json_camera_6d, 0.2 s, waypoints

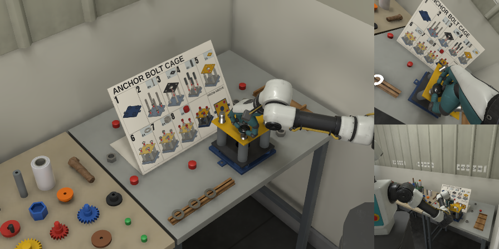R 170 22 1612, 3 75 67, -67 -47 57, 17, tips 17 24 107, 17 68 108, 6 44 68, -10 42 60, -21 40 54. Base. Camera 1237, -2 -75 -66
{"arm": {"position": [0.170, 0.022, 1.612], "rotation": [-0.738, 0.468, -0.486, -0.674, -0.474, 0.567], "gripper": 0.017, "thumb": [0.017, 0.024, 0.107], "index": [0.017, 0.068, 0.108], "middle": [0.006, 0.044, 0.068], "ring": [-0.010, 0.042, 0.060], "little": [-0.021, 0.040, 0.054]}, "base": [0.000, 0.000, 0.000]}

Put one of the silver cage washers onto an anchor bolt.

{"arm": {"position": [0.171, 0.022, 1.612], "rotation": [-0.739, 0.459, -0.493, -0.673, -0.477, 0.565], "gripper": 0.014, "thumb": [0.017, 0.025, 0.105], "index": [0.018, 0.064, 0.107], "middle": [0.006, 0.044, 0.068], "ring": [-0.010, 0.042, 0.060], "little": [-0.021, 0.040, 0.055]}, "base": [0.000, 0.001, 0.000]}
